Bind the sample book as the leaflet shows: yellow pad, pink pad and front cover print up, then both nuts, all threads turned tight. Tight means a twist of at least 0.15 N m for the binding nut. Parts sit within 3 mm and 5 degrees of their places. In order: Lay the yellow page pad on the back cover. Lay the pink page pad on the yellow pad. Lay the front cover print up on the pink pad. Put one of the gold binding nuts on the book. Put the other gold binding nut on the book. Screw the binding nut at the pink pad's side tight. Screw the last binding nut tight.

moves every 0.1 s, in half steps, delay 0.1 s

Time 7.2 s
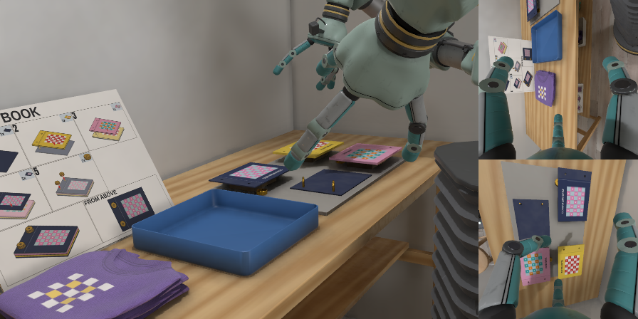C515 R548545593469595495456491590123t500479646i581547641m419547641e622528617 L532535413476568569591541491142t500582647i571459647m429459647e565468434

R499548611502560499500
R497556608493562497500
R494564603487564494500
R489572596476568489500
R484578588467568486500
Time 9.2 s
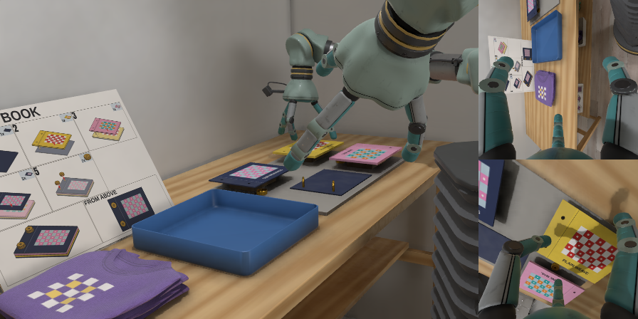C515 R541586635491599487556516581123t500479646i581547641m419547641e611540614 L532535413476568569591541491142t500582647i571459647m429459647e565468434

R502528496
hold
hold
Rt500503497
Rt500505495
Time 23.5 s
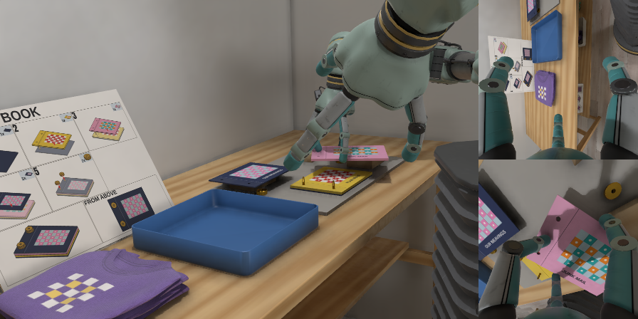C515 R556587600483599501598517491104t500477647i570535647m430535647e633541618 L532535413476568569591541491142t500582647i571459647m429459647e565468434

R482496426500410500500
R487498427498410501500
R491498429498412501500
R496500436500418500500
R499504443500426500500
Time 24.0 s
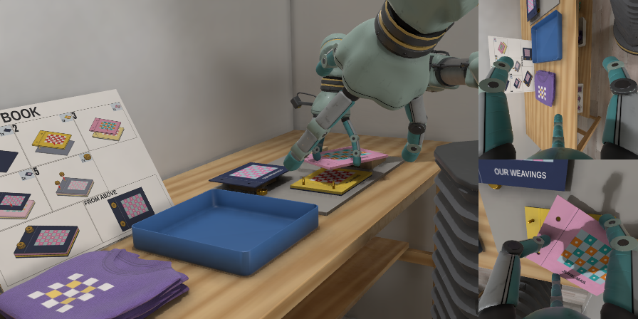C515 R552587583486599490581517556104t500477647i570535647m430535647e624545617 L532535413476568569591541491142t500582647i571459647m429459647e565468434

R500510457500442500500
R503514469500458500500
R503510483500476500500
hold
hold
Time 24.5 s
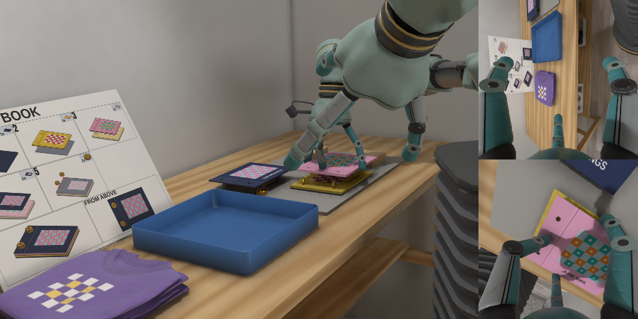C515 R552590576491599486556517581104t500477647i570535647m430535647e619546616 L532535413476568569591541491142t500582647i571459647m429459647e565468434

hold
R501498497
R499498496
R496500493502500499500
R493500493
R492500491
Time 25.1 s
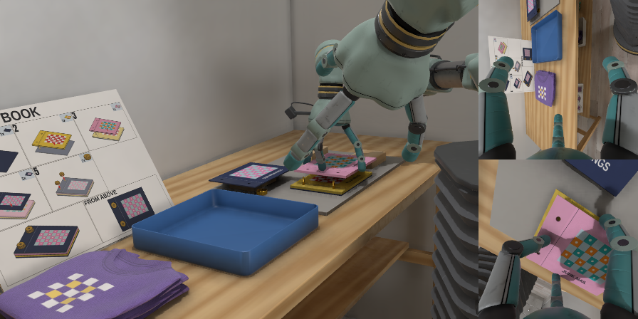C515 R551590575491599486556517581104t500477647i570535647m430535647e618547616 L532535413476568569591541491142t500582647i571459647m429459647e565468434

R491500489
R492500491
R493502493
R496504493503500501500
R497506495
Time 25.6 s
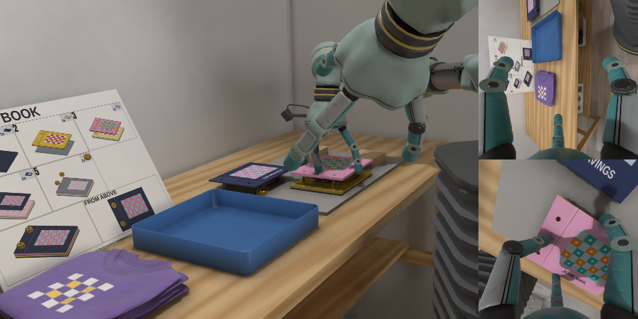C515 R549591574491599486556517581104t500477647i570535647m430535647e615548615 L532535413476568569591541491142t500582647i571459647m429459647e565468434

R499508496
R501508497
R503510498
R503510498
R503510498
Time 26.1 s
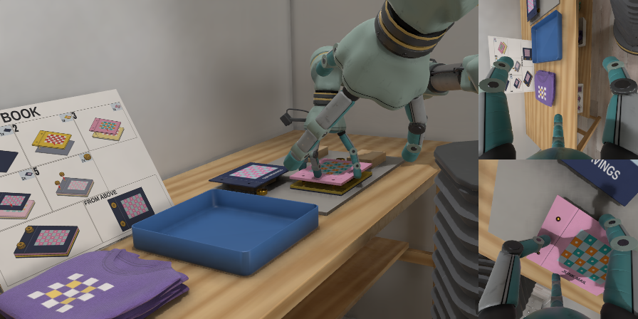C515 R549593574491599487556516581104t500477647i570535647m430535647e615549614 L532535413476568569591541491142t500582647i571459647m429459647e565468434

R502508499
R502508499
R502508499
R502508499
hold
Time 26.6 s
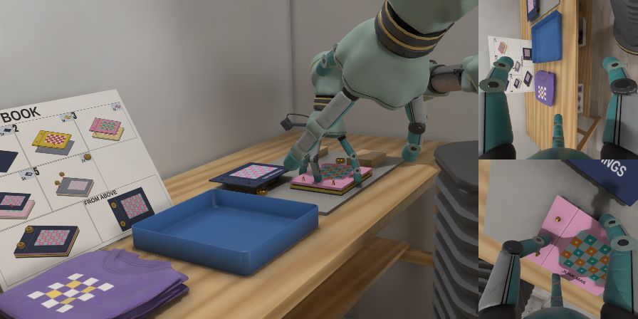C515 R549596574491599487556516581104t500477647i570535647m430535647e615550614 L532535413476568569591541491142t500582647i571459647m429459647e565468434

hold
R501498497
Rt500501500
Rt500502499
Rt500503498i507504498m493504498
Rt500504496i514508493m484509491
Rt500502498i518511489m480512488
R503498498t500498501i516511489m483511488
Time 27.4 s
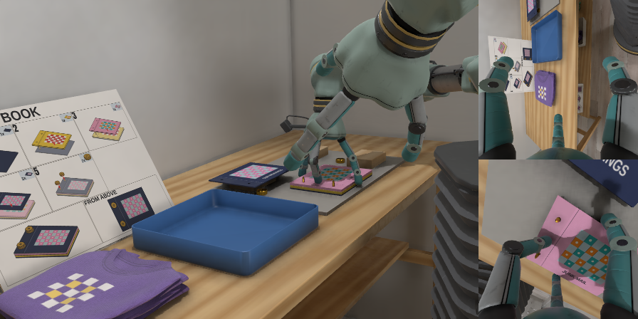C515 R549597574491599487556516581110t500480645i575538646m425538646e615550614 L532535413476568569591541491142t500582647i571459647m429459647e565468434

Rt500496503i504506496m497505497
Ri497502502m506501503
Ri494500504m508499505
Rt500501500i495499503
Rt500507496m503499502
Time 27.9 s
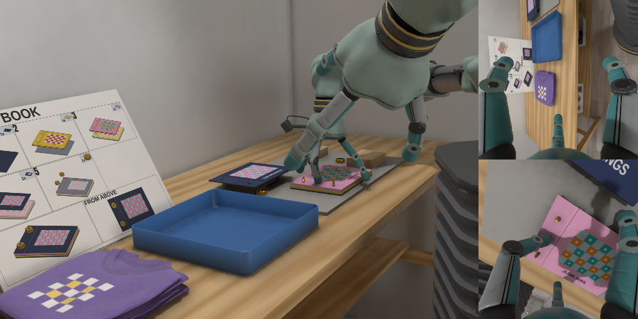C515 R549597574491599487556516581129t500478646i585547639m414548638e615550614 L532535413476568569591541491142t500582647i571459647m429459647e565468434

Rt500507495
Rt500506495
Rt500499500
Rt500496503i500501500
Rt500495504
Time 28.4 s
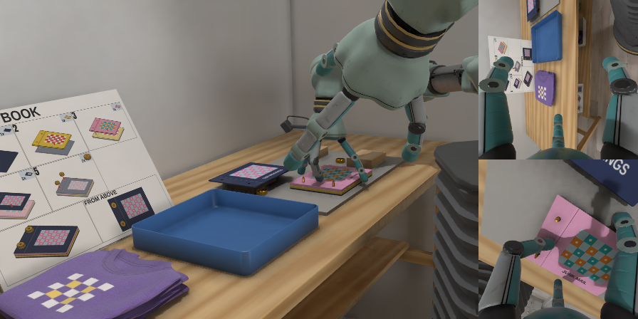C515 R549597574491599487556516581119t500485641i581546641m418546641e615550614 L532535413476568569591541491142t500582647i571459647m429459647e565468434

R501492497t500496503
R501470497t500497502
R499446498
R480432499
R454434499
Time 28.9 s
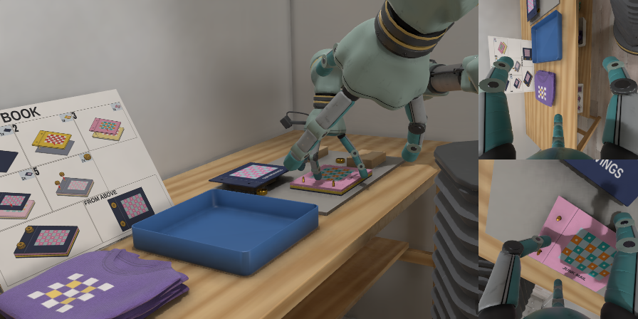C515 R549595574491599487556516581124t500479646i581547641m418546641e614549614 L532535413476568569591541491142t500582647i571459647m429459647e565468434

R421452500
R399472500500500500500
R387488500
R386494501t500501500
R386496501499502503500
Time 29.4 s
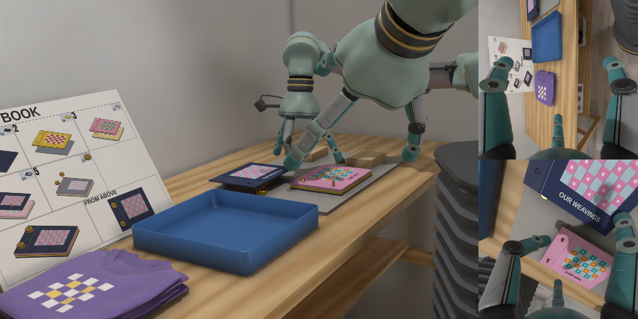C515 R532585574492599486556516581124t500478646i581547641m418546641e599546609 L532535413476568569591541491142t500582647i571459647m429459647e565468434

R388496502
R397498501
R409498500
R426498501
R442496500
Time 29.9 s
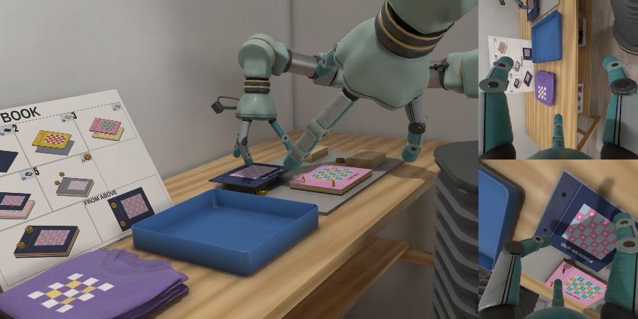C515 R508585575491599485557517581123t500479646i581547641m418546641e580543597 L532535413476568569591541491142t500582647i571459647m429459647e565468434

R468496499
R487496499
hold
hold
hold
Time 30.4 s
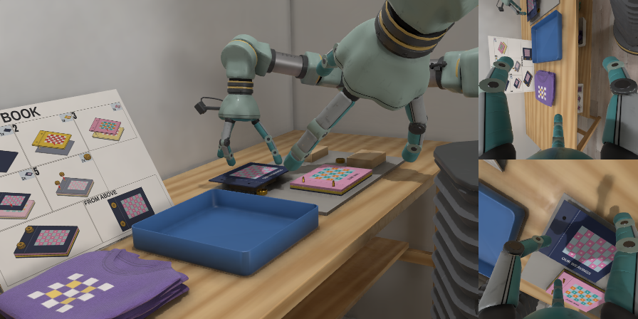C515 R500584575491599486556517581123t500479646i581547641m418546641e574541592 L532535413476568569591541491142t500582647i571459647m429459647e565468434

R503520498
R504542499501500502500e501536497
R504554499
R504548499
R502528499
hold
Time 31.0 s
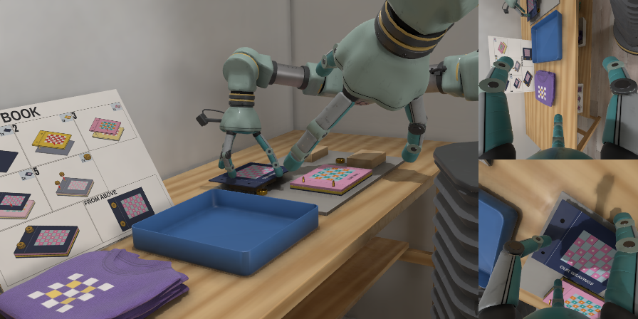C515 R500593575490599486556517581123t500479646i581547641m418546641e575547592 L532535413476568569591541491142t500582647i571459647m429459647e565468434

Rt500500499
Rt500503496
hold
Rt500504496
Rt500500501i490494505m510495505
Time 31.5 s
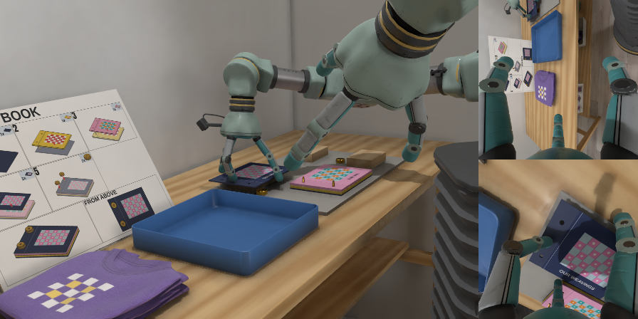C515 R500594575490599486556517581122t500482643i581547641m418546641e575548592 L532535413476568569591541491142t500582647i571459647m429459647e565468434

Rt500497503i487493506m513493506
R503496498t500496504i481489509m519490509
Rt500497503i483490506m518490506
Rt500499501i478488506m522488506
Rt500502499m522491506
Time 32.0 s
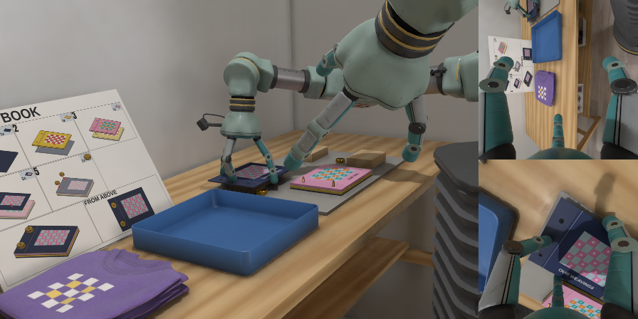C515 R500594575490599486556517581106t500479645i571539647m429539647e575548592 L532535413476568569591541491142t500582647i571459647m429459647e565468434

Rt500504496i478494505m521494505
Rt500506495i479497505m521497505
Rt500501499
Rt500496503
hold
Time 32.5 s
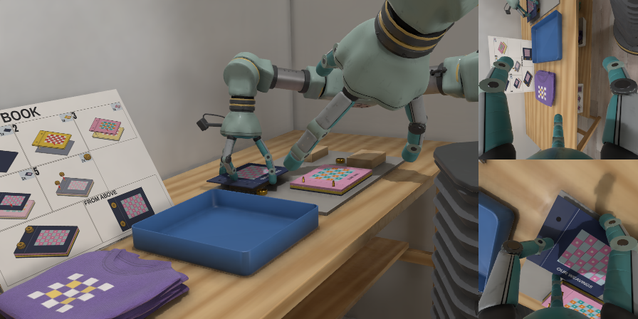C515 R500594575490599486556517581100t500483642i571535647m430535648e575548592 L532535413476568569591541491142t500582647i571459647m429459647e565468434

hold
hold
R511480498
R523464499
R550458500
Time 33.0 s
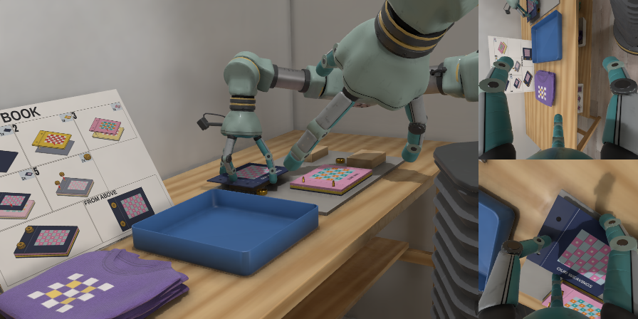C515 R501593575490599486556517581104t500479645i571535647m430535648e576548592 L532535413476568569591541491142t500582647i571459647m429459647e565468434

R579466500
R602478502498498501500
R614488501
R618496501497498499500
R620496500e589514547
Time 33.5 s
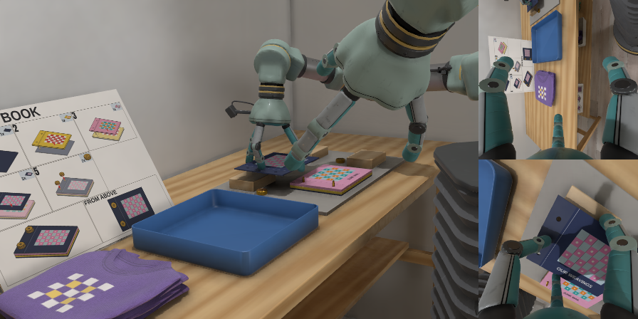C515 R519588576489598486555518581104t500478645i571535647m430535648e589547603 L533535413476568569591542491142t500582647i571459647m429459647e565468434

R620496500
R617496499497500499500
R607500499
R593504499497498499500
R569512500
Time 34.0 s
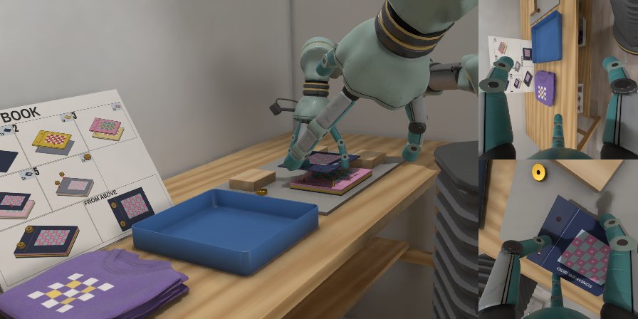C515 R544588576489598485555519581104t500478645i571535647m430535648e611548613 L532535413476568569591541491142t500582647i571459647m429459647e565468434

R548516500
R526512500
hold
hold
hold
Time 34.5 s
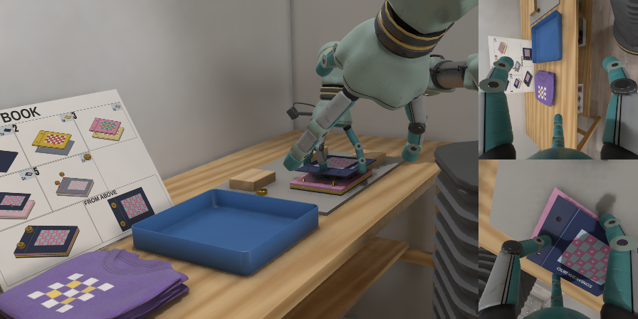C515 R552591576489598484555519581104t500478645i571535647m430535648e620547616 L532535413476568569591541491142t500582647i571459647m429459647e565468434

hold
R499500496501500497500
R494500492
R492502491499500496500
R491502489499502496500
R492502491501502494500
R491502489
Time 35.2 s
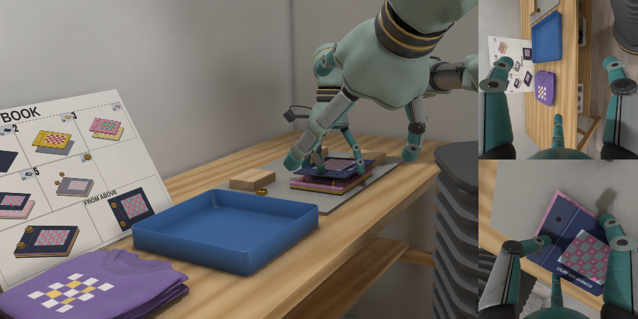C515 R551592575492598483556518581104t500478645i571535647m430535648e618548615 L532535413476568569591541491142t500582647i571459647m429459647e565468434

R492502491501500497500
R492504491501500497500
R496506493501500497500
R497508495
R501508497
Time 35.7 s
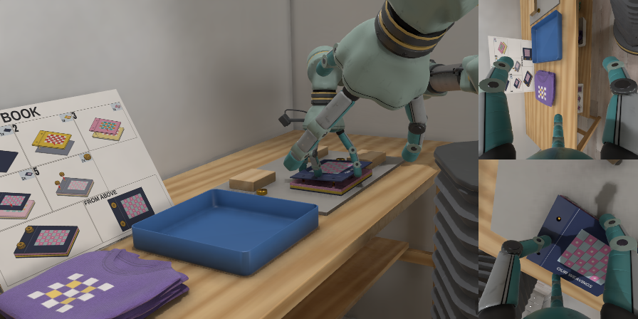C515 R549593573494599484556517581104t500478645i571535647m430535648e614549614 L532535413476568569591541491142t500582647i571459647m429459647e565468434

R502510499
R503510498
R502510499
R502510499
R502510499
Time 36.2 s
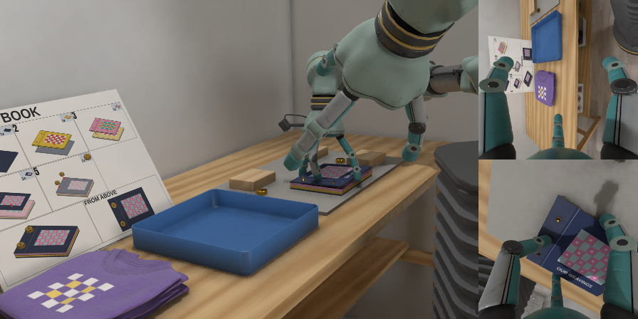C515 R549596573494599484556516581103t500479645i571535647m430535648e614550614 L532535413476568569591541491142t500582647i571459647m429459647e565468434

R502496499t500499502
hold
Rt500500501
hold
Rt500500499
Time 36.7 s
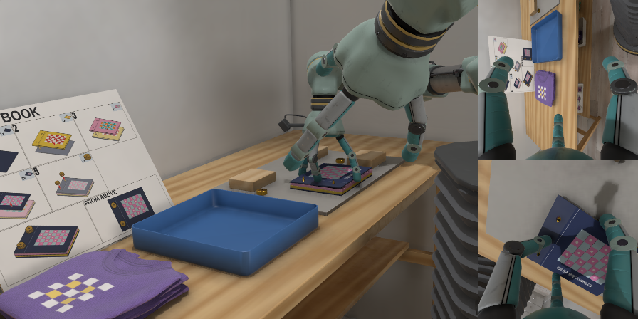C515 R549596574494599484556516581103t500479646i571535647m430535648e614550614 L532535413476568569591541491142t500582647i571459647m429459647e565468434

hold
hold
R502500496t500498501
R502502496
R502504496
R502506499
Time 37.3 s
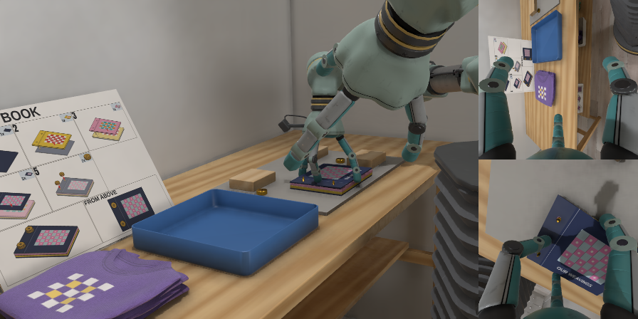C515 R549596573494599484556516581103t500479646i571535647m430535648e614551614 L532535413476568569591541491142t500582647i571459647m429459647e565468434

R502506499t500499500
hold
R502496499
hold
Rt500499501
hold
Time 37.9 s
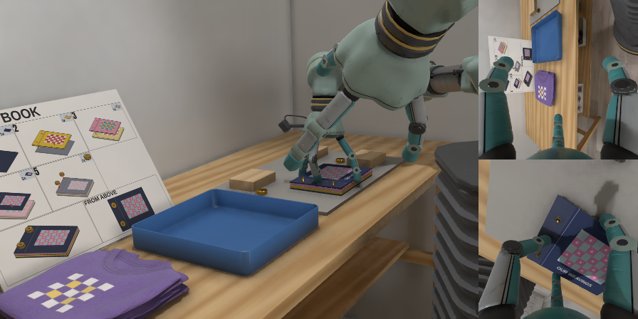C515 R549596573494599484556516581104t500478646i571535647m430535648e614551614 L532535413476568569591541491142t500582647i571459647m429459647e565468434

Rt500500501
Rt500501500
Ri513508494m487508494
Rt500502499i520512488m480512488
Ri520512488m480512488
R502498496t500499500i516511487m484511487
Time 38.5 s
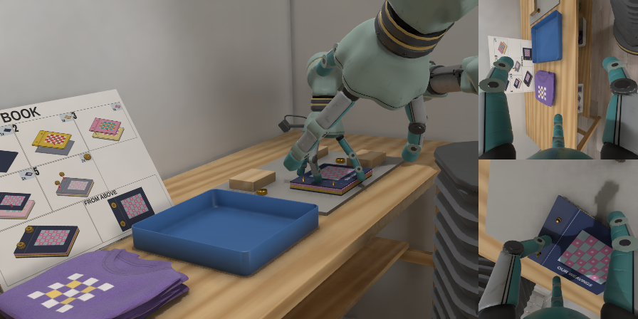C515 R549596574494599484556516581122t500480646i583543641m418543642e614551614 L532535413476568569591541491142t500582647i571459647m429459647e565468434

Rt500497501i504506495m496505495
Ri498502500m502502500
Ri495500503
Rt500503497m503499502
Rt500505496i498499502
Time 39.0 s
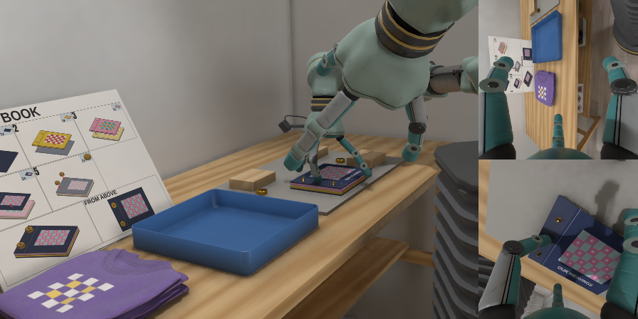C515 R549596573494599484556516581134t500478646i589550636m412550636e614551614 L532535413476568569591541491142t500582647i571459647m429459647e565468434

Rt500505496
Ri499500500m500501500
Rt500499501m500501500
Rt500497503i500501500
hold
R502490499t500492504i477488510m523487510
R502478499t500493502i473485510m526485510
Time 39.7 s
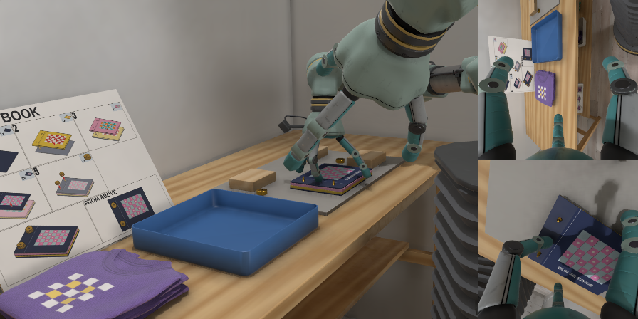C515 R549597573495599484556516581131t500481644i587550637m413550637e614551614 L532535413476568569591541491142t500582647i571459647m429459647e565468434

R493468497500494500500m523487508
R485464496503486501500i492496502m515492502
R476470492504478502500i503502500m512494500
R467476490507472503500i505503500m511494500
R462484489507468503500m511494500
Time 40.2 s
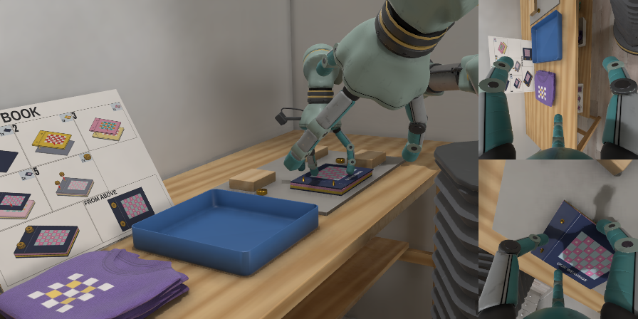C515 R546591573495599485551516585095t500474646i564537646m443533646e610548613 L532535413476568569591542491142t500582647i571459647m429459647e565468434

R460490490507466503500m511493500
R458494492507466503500m511494500
R458494492507466503500m511494500
R459496489508466502500m511494500
R460496490508466502500m510494500
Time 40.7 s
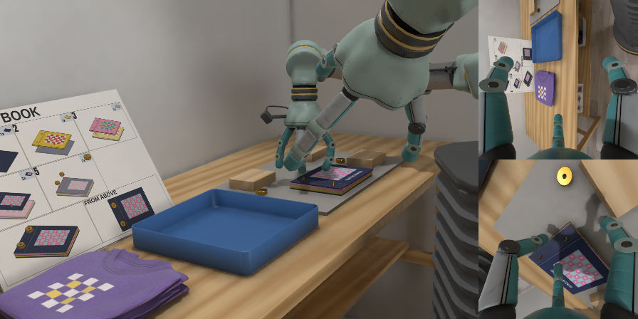C515 R537590571497599488527512595086t500474646i567539646m459524646e600546610 L532535413476568569591541491142t500582647i571459647m429459647e565468434

R459498489508466502500m510494500
R457496490507466503500m510494500
R460496490507466503500m510494500
R460496490506466501500t500508497i487492503m508495497
R460496490506466501500t500501500i496498500m502499500
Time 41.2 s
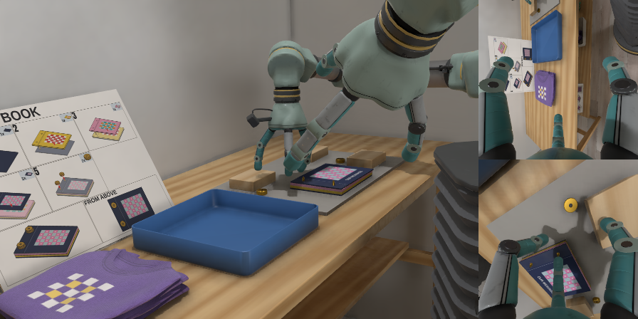C515 R528590570498600493501507600075t500474646i567539646m473516646e591544605 L532535413476568569591541491142t500582647i571459647m429459647e565468434

R458498492507466500500t500499501i491495500m502499501
R457498490507466500500i493496499
R459498489507466500500i492495499
R460500490506466501500i491495500
R463502491506466501500i490494500
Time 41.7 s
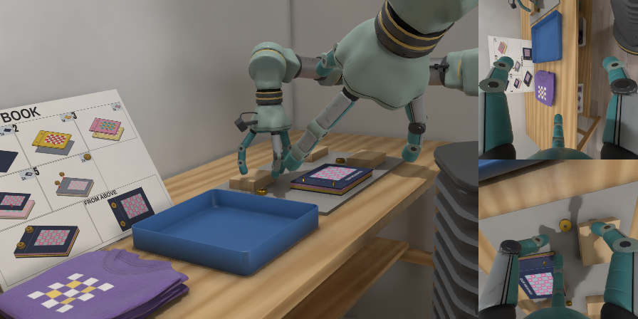C515 R518590568500600497475503597061t500474647i555532647m477513647e582540599 L532535413476568569591541491142t500582647i571459647m429459647e565468434

R470502494504474499500i490494500
Ri490494500
R493498497502494499500i490494500
Ri490494500
Ri490494500
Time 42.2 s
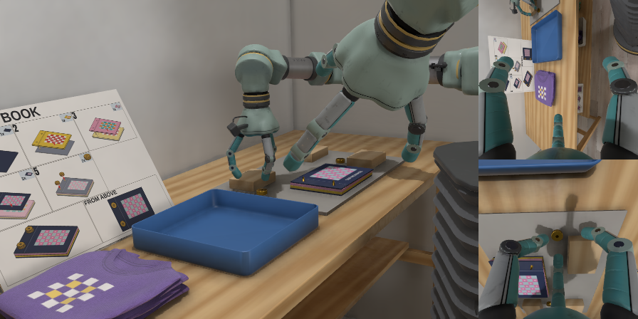C515 R512590567501600500459500591050t500474647i541524647m478513647e577539595 L532535413476568569591541491142t500582647i571459647m429459647e565468434

Ri489494500
Ri489494500
R504512499499500503500t500504499i494497499m505497498
R508532497t500515494i483490493m518489491
R509548499t500499500i496498500m499500500
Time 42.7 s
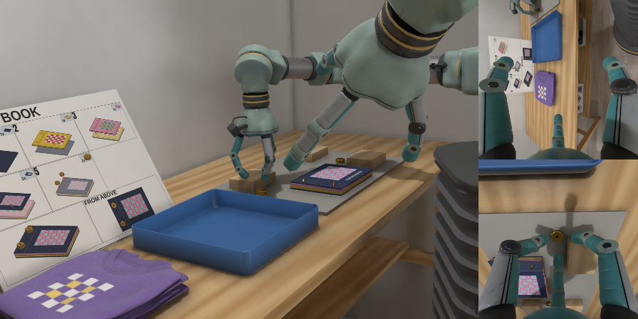C515 R512591567500600500459500591038t500475647i526515647m478513647e577539595 L532535413476568569591541491142t500582647i571459647m429459647e565468434

R506548498t500495501e499542496
R504536499i504502503e499532496
hold
R502504499
hold
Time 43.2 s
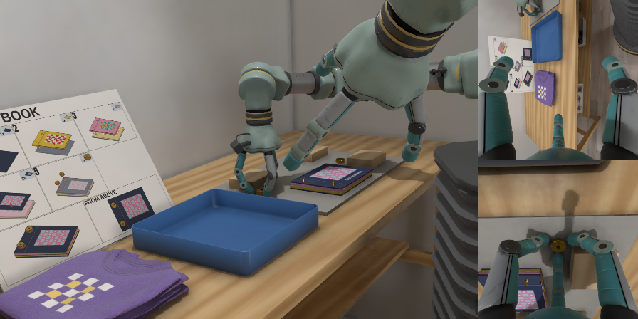C515 R513600567500600500459500591035t500474646i522513646m478512646e578545595 L532535413476568569591541491142t500582647i571459647m429459647e565468434

Rm499501500
Rm500501500
Rt500504500i496498500m504498500
hold
Rt500505500
Rt500505500i496497500m504498500
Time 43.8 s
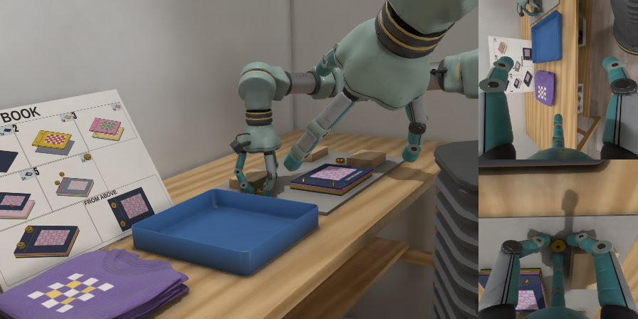C515 R513600567500600500459500591030t500477646i520511647m480511647e578545595 L532535413476568569591541491142t500582647i571459647m429459647e565468434

Rt500504500i496498500m504498500
Rt500505500i496498500m505498500
Rt500499500i495498500m505497500
Rt500499500i499500500m506497500
hold
